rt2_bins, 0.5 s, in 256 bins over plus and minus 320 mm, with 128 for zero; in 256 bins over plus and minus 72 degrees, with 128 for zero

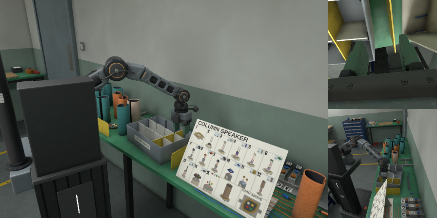R -122 -556 187, -7 -1 -100, -97 -25 7, 52. Base. Camera -964 79 707, 79 -49 -36, -52 -85 2

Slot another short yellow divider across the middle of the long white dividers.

0 123 122 110 128 128 128 173 128 128 128
